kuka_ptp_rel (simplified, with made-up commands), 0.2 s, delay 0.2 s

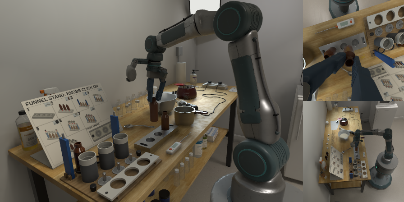R joints 20 10 95 7 72 16, 506 -139 218, 8 10 -99, 60 79 13, 22. Torso joints 107. Base. Camera 29 628 484, 50 -81 -29, -86 -52 -4

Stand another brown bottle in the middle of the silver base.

PTP_REL {A1 0.37, A2 1.12, A3 2.86, A4 0.24, A5 -3.92, A6 -0.91}
GRIP(0.0)
